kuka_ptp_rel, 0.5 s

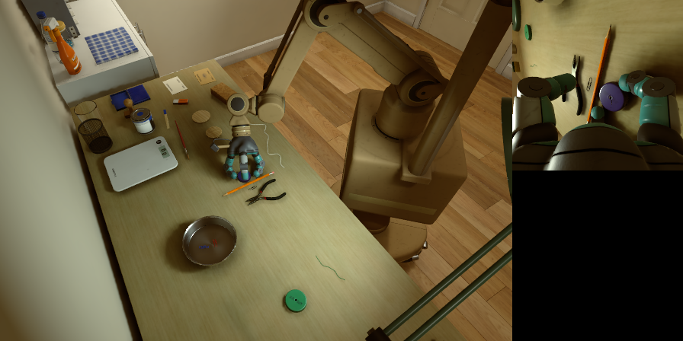R joints -14 53 157 47 95 86, 482 272 779, -25 69 -68, 23 -64 -73, 64, tips 0 -43 117, 37 21 116, -37 21 116. Torso joints 22. Camera 236 893 1608, 20 -60 -77, -96 -27 -4

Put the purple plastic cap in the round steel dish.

PTP_REL {A1 0.00, A2 -0.13, A3 0.03, A4 0.01, A5 -0.02, A6 -0.02}
GRIP(54.9)
SET_thumb({thumb_x 0.0, thumb_y 6.4, thumb_z -4.9})
SET_index({index_x -6.2, index_y -3.0, index_z -5.7})
SET_middle({middle_x 6.4, middle_y -3.1, middle_z -5.5})
